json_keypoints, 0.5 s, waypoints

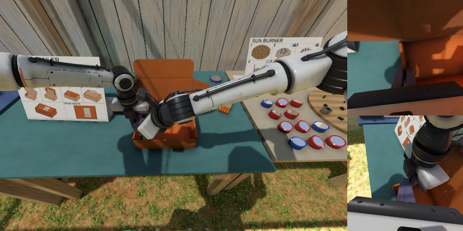R 448 146 111, 33 64 -70, 89 -46 0, 0. L 490 158 36, 0 0 -100, 2 -100 0, 8. Base. Head 0 48. Camera 149 1 507, 67 0 -74, 0 -100 0
{"right": {"points": [409.1, 69.7, 194.7, 439.4, 150.5, 110.7, 457.2, 141.4, 110.7]}, "left": {"points": [490.5, 157.4, 156.0, 490.4, 143.8, 35.9, 489.9, 171.8, 36.0]}, "base": [0.0, 0.0, 0.000], "head": [-0.001, 0.838]}

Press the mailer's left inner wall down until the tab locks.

{"right": {"points": [409.3, 67.5, 156.9, 439.9, 148.4, 73.2, 457.7, 139.2, 73.1]}, "left": {"points": [490.6, 157.1, 151.9, 490.5, 147.7, 31.9, 490.1, 168.1, 32.0]}, "base": [0.0, -0.1, 0.000], "head": [-0.002, 0.836]}
